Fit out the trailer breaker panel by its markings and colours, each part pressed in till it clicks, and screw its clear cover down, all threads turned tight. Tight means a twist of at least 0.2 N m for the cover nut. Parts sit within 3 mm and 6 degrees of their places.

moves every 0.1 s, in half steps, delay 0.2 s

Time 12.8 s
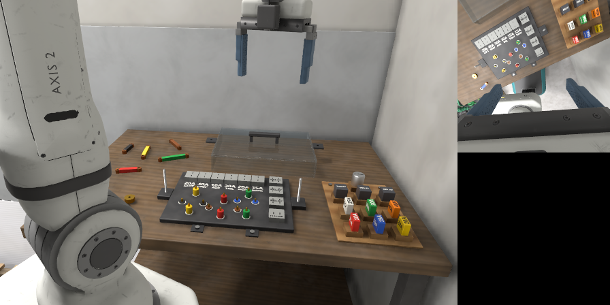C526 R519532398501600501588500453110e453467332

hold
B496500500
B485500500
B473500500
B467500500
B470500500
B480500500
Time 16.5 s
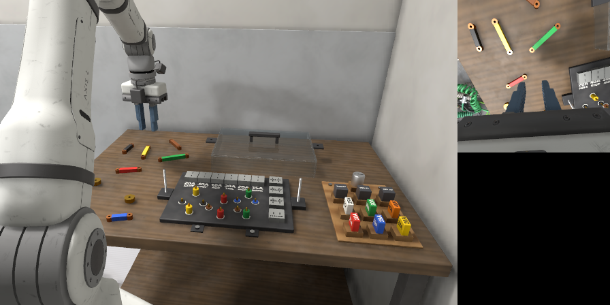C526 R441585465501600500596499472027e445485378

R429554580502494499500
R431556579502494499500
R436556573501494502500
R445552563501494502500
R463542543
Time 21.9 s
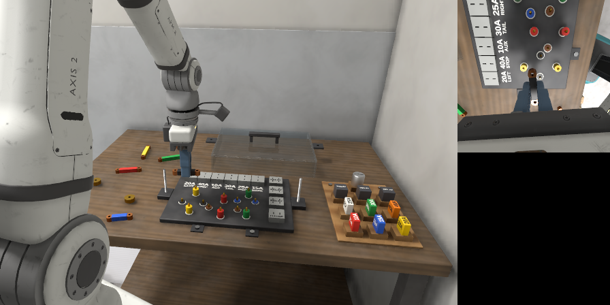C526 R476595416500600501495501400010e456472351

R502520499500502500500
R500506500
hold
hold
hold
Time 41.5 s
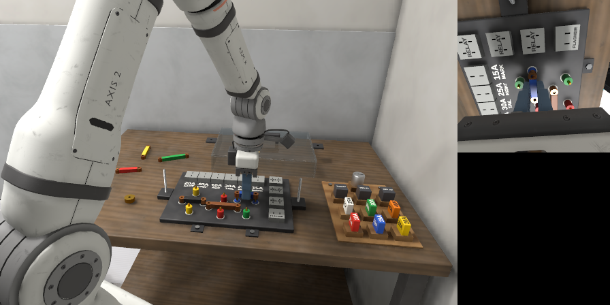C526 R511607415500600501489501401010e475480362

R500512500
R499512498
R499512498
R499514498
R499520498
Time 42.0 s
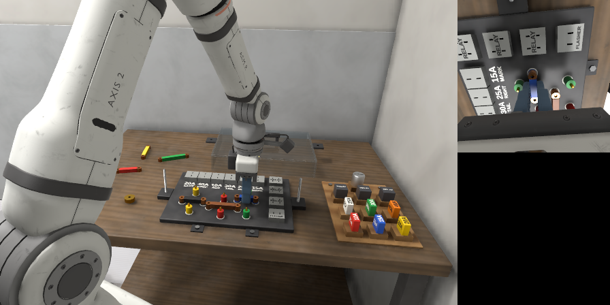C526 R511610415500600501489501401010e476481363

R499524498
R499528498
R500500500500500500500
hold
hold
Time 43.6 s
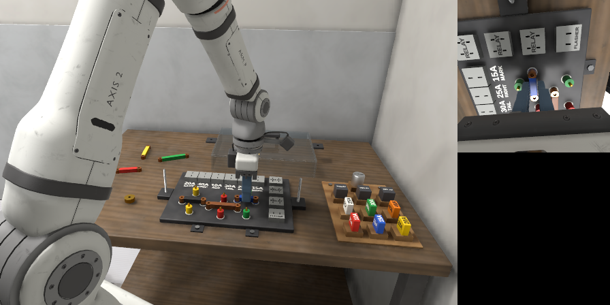C526 R511607415501600501489501401014e475480362

R466474532500480500513
R449486547498468501500
R439494558498460501500
R434500561500458500500
R432500562500458500500
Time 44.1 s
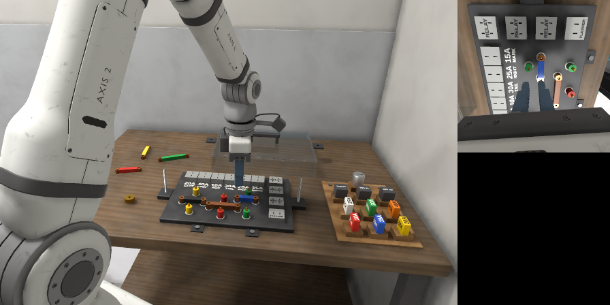C526 R505600420501600501501501400019e470478361

R434502561501458502500
R434504561501458502500
R434504561500458500500
R432502562500458500500
R432504562500458500500
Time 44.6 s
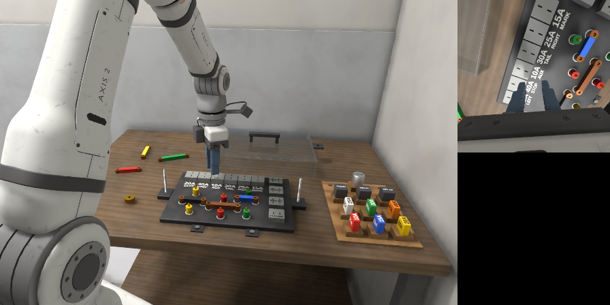C526 R488600436500600501537501407026e464481369

R435504562501458502500
R434504561501458502500
R434504561500458500500
R434504561500460500500
R433504563500458500500
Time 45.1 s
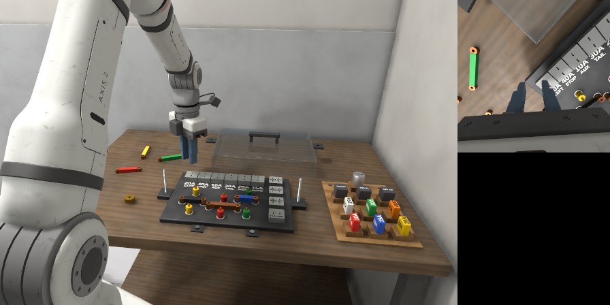C526 R473601450500600501565500424026e457486378

R435502562501458502500
R432502562503458501500
R434504561502460499500
R434506561500458500500
R435506562500458500500
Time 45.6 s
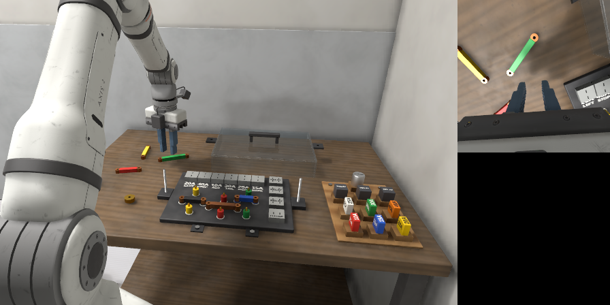C526 R456602465500600500588500453026e450493388

R435508560500460500500
R438512556500462500500
R449516547501468502500
R466516532501478502500
R481514518500488500500
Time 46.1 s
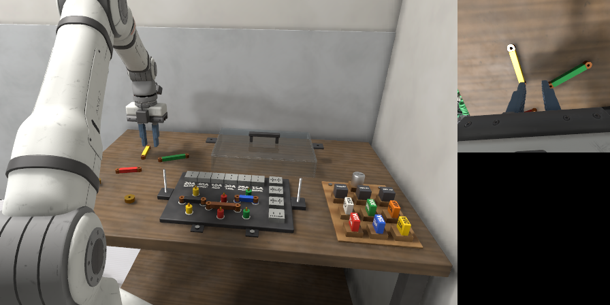C526 R439603480501600501599499487026e442504398

R491508508
hold
hold
hold
hold
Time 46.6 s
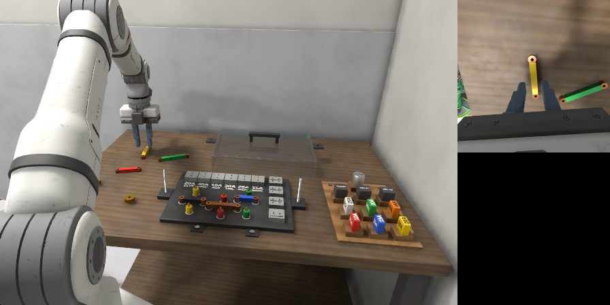C526 R432607487501600500600499501026e439510402

R502504503
R502510508
R500526507
R499536503
R500532500
R502518499
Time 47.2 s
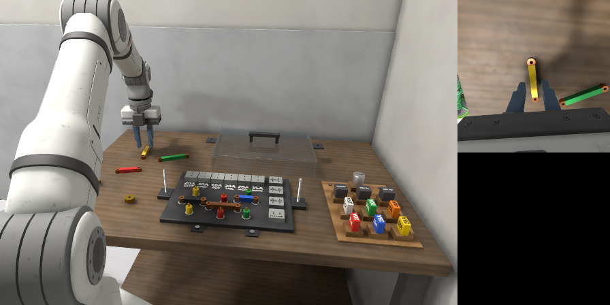C526 R433609488500600500600500501026e439511403

R500506500
hold
R500500500501500502473
hold
hold
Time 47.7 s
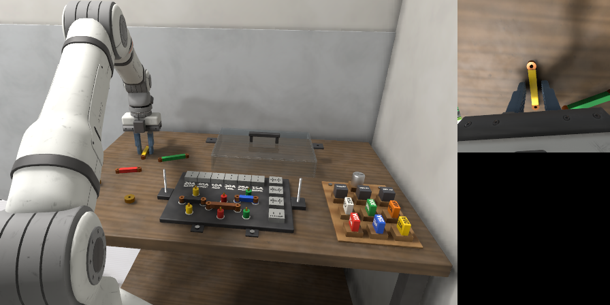C526 R432614488500600500600500501026e439513405

hold
hold
hold
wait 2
R499490498
R501480497
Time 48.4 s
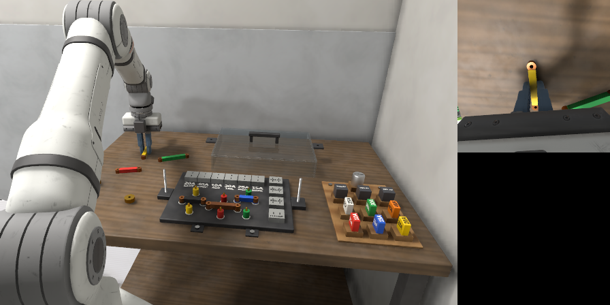C526 R433614488500600501600500501010e439513404

R511462479
R526450459500502500500
R540440434
R550440416499504498500
R556446406499504498500
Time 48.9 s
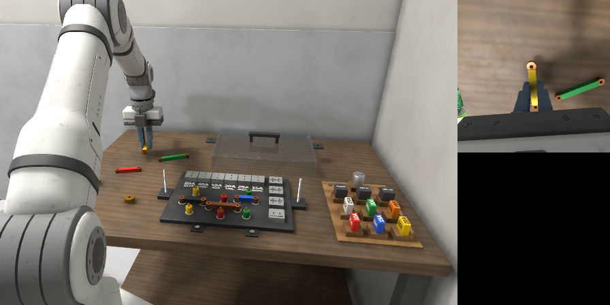C526 R436606482500600501600500500010e441507400

R560452401499506498500
R562462400500506500500
R562470398498506501500
R564480397
R564486397497504499500
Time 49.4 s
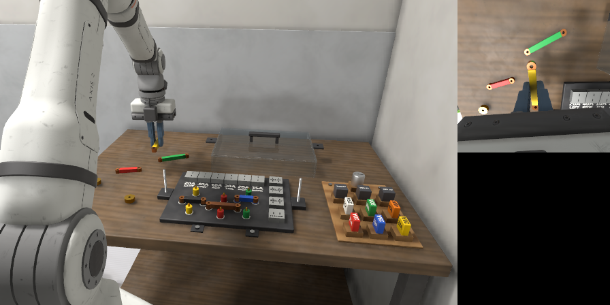C526 R450594459500600502600500496010e447487381

R563496395499506498500
R562504398500506500500
R562514398500506500500
R562524400
R556532406497504499500
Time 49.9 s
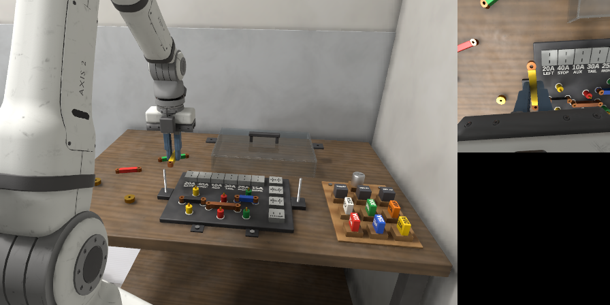C526 R466593433500600502600500492010e453476362

R548538420497504499500
R532536448
R518528471
R507516489
hold
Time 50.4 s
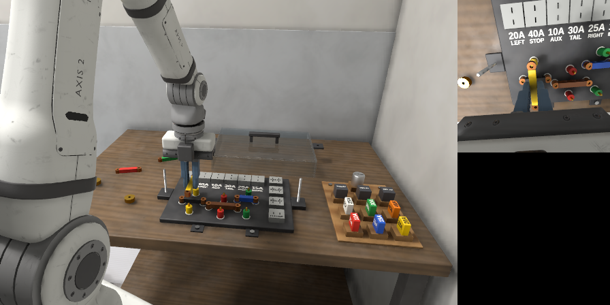C526 R478601414500600501599500489010e457473354

hold
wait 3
R498502501
R497506502
R497512502
R498512501
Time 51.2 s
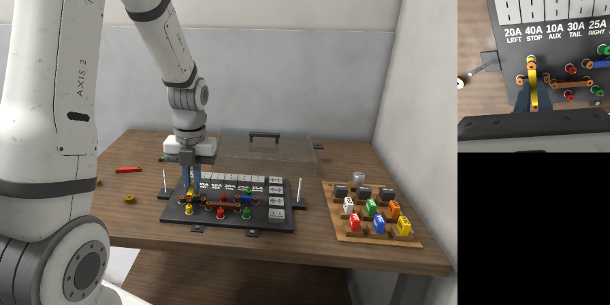C526 R478603413500600500599500489010e458474355

R500512500
R500512500
R500512500
R500514500
R500512500
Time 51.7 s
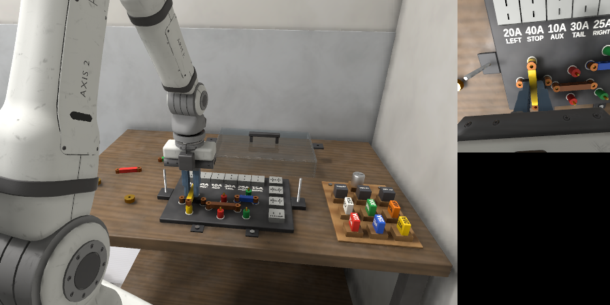C526 R478606413500600501599500488010e459475357

R500514500
R500520500
R500524500
R501500502
R500500500
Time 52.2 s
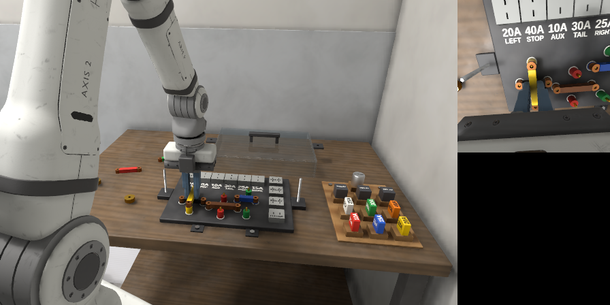C526 R478607413500600501599500489010e459475358

hold
hold
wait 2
R500500500500500500510
R500500500500500500506
hold
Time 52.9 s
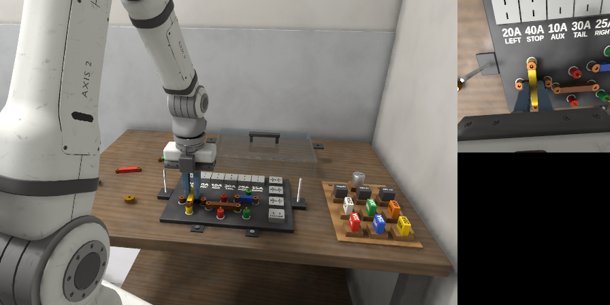C526 R478607413500600501599500489010e459475358

hold
hold
R500488500
R498474501
R497464502500502500500
R491462505500506500500
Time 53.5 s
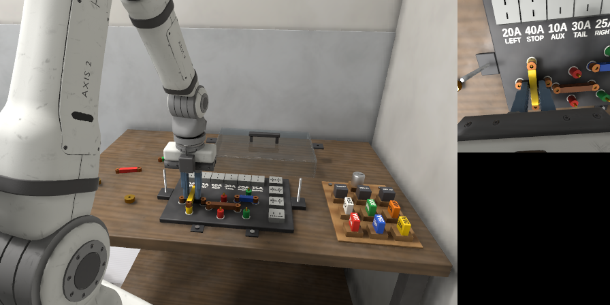C526 R478606413500600500599500489016e459475358

R479458520500516500500
R461452533500528500510
R448460542500536500500
R445472545500540500500
R446486546500540500500
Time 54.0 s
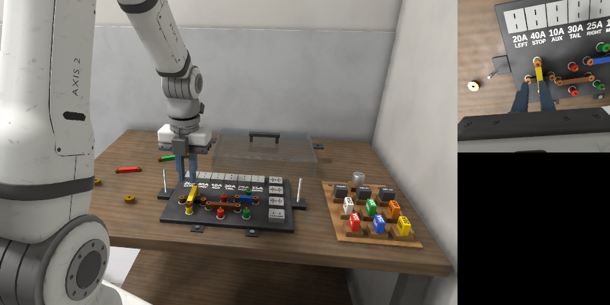C526 R474596417500600501598500478016e455472352

R446492546500540500500
R444500547500540500500
R444504547501542502500
R444508547501542502500
R445510545502540499500
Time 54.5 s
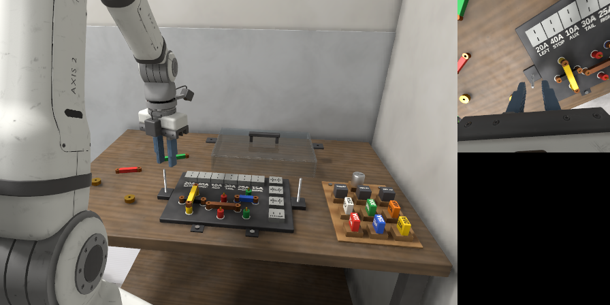C526 R460592428501600500584500446026e451474357

R443514546502540499500
R443516546500540500500
R444518547501540502500
R446520546501540502500
R446526546503540501500
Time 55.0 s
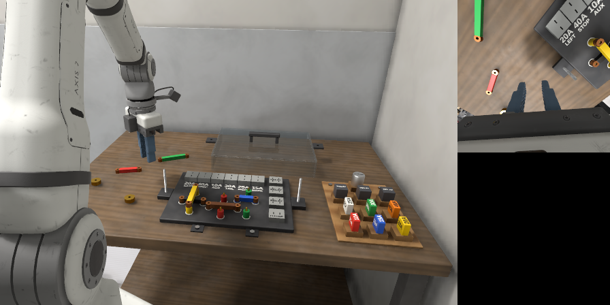C526 R446595440501600500560500420026e446478367

R446530546502540499500
R448534542500538500500
R453534538500534500500
R467530527501524502500
R480524517501516502500
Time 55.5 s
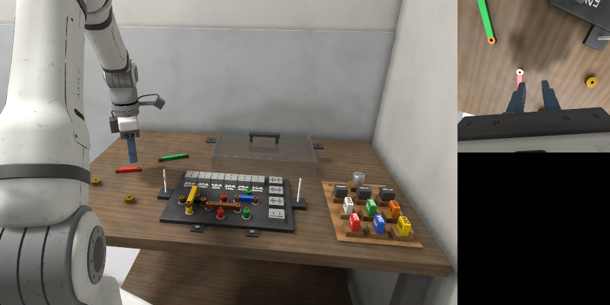C526 R433601450501600501533500405026e440485378

R491514508
hold
hold
hold
hold
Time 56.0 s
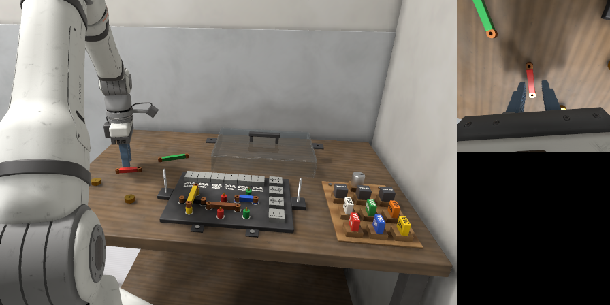C526 R427607456500600500517500401026e437490383

R500504504
R499510510
R498526508
R499538503
R499534498
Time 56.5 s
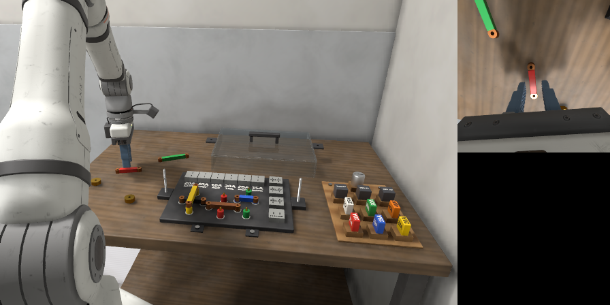C526 R427608457500600501517501401026e437490384

R500518500502502499500
R500506500
hold
hold
R500500500500500500473
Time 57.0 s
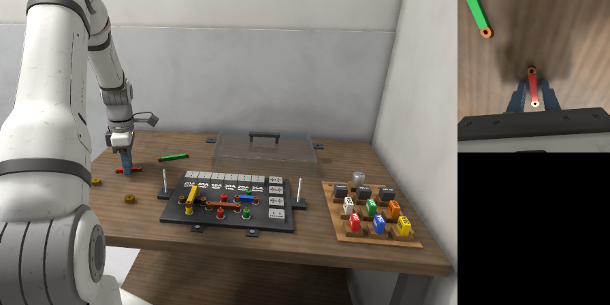C526 R427614457500600501516501401026e436493387

hold
hold
hold
hold
hold
hold
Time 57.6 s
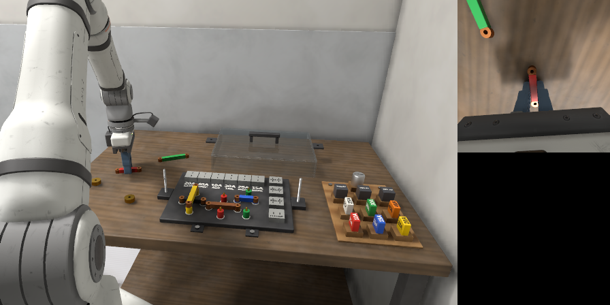C526 R427614457500600501516501401010e436493387

hold
R500492500
R503482498500498500500
R514464489500492500500
R531452477500484500500
R550444463500474500500
R566444454498466501500
R571450448497462499500
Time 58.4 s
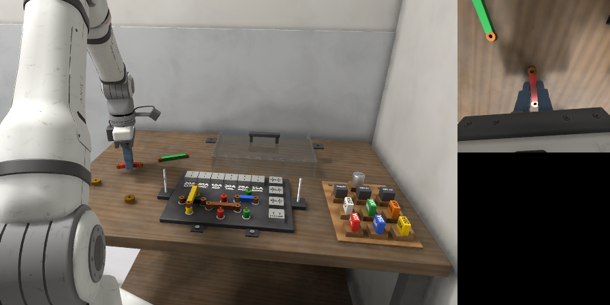C526 R429609456500600501520501402010e438489383

R573456447497460499500
R571464448499460498500
R573470447500462500500
R573476447500462500500
R571480448500462500500
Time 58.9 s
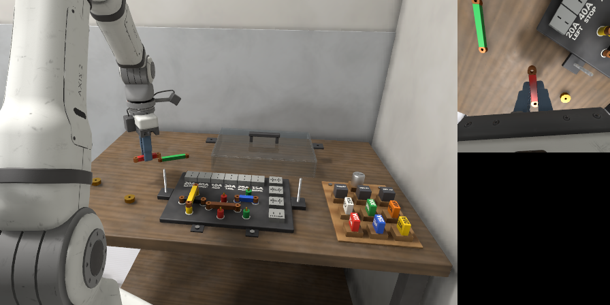C526 R447596443500600501551501414010e446480369

R571486448499460498500
R571492448499460498500
R573496447497460499500
R573500447498462501500
R571506448500462500500
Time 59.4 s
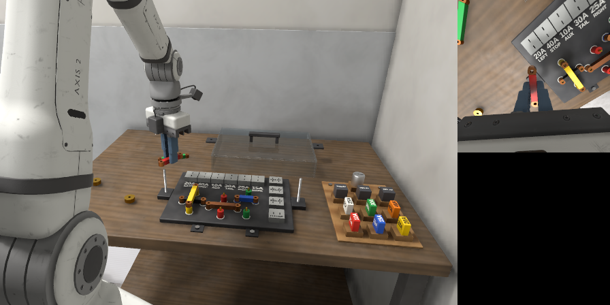C526 R465592430500600501577501436010e453474358

R571512448500462500500
R571518448499460498500
R571524448499460498500
R566530454499464498500
R557534459500470500500
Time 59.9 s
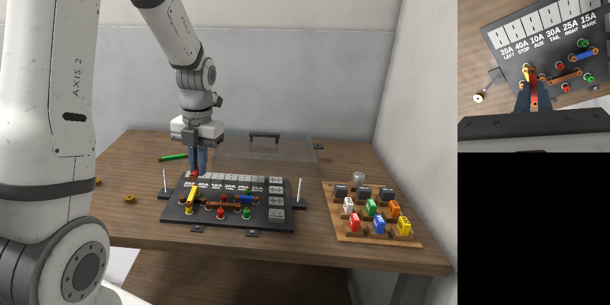C526 R484594416500600501594501465010e458473352

R539532472500478500500
R520526483500488500500
R508514493
hold
R500500500
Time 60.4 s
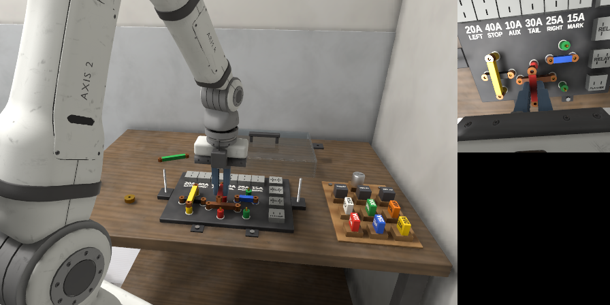C526 R496601408500600501599501488010e465474353

hold
hold
R500502500
R500506500
R502510499
